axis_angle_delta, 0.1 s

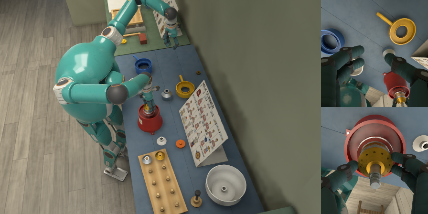R 333 31 168, -1 0 -100, 82 -57 0, 53, tips 0 -36 145, 12 34 147, -12 35 147. L 332 422 324, 0 1 -100, 91 -42 0, 33, tips 0 26 145, 12 -25 146, -12 -24 146. Base. Camera 862 -899 1470, -27 57 -78, 92 39 -4

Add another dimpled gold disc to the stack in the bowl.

right position: 0.0 0.0 -0.5; gripper: 5.3; thumb: 0.0 -0.1 0.0; index: 0.0 0.1 0.0; middle: 0.0 0.1 0.0
left position: 0.0 0.0 0.0; gripper: 3.3; thumb: 0.0 0.0 0.0; index: 0.0 0.0 0.0; middle: 0.0 0.0 0.0
base: 0.0 0.0 0.0
